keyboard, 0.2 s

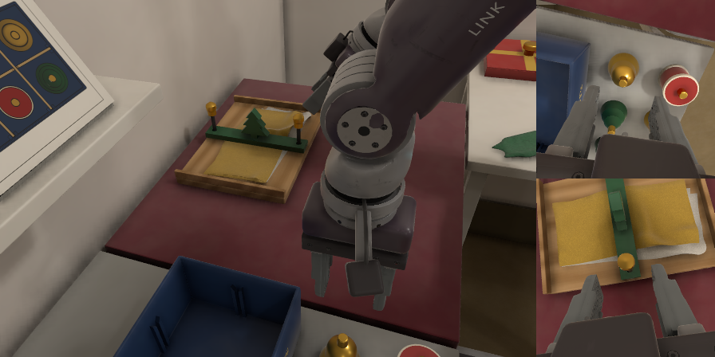R 66 393 690, -58 79 21, 34 0 94, 50. L 66 389 275, 0 100 0, 95 0 -31, 51. Base. Camera 533, -4 64 76, 100 6 0

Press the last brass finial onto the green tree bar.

R> d40 r10 s15 k2 l4
